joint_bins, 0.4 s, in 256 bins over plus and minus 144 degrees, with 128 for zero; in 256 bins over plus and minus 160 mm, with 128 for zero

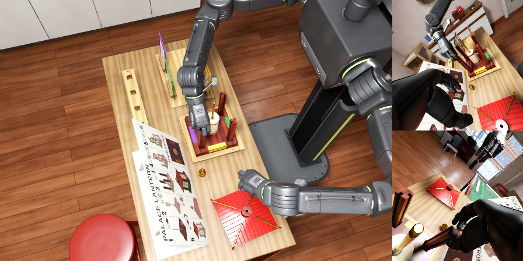R joints 84 14 -94 73 109 -53 -39, 529 82 198, -2 0 -100, -1 100 0, 23, tips 12 21 105, 20 57 106, 5 57 105, -8 35 50, -19 35 44. L joints 122 79 -124 99 126 -64 -58, 462 351 283, 0 0 -100, -37 93 0, 49, tips 13 -8 104, 20 -71 106, 5 -70 105, -8 -34 56, -18 -33 50. Torso joints 785. Base. Camera 718 598 1296, -13 -42 -90, -96 28 1

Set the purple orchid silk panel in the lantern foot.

132 141 125 140 126 132 139 64 128 128 128 128 128 128 128 128 128 128 127 132 128 128 129 128 128 128 128 128 128 128 157 128 128 128 128 128 128 128 128 128 128 128 128 128 128 128 128 128 128 128
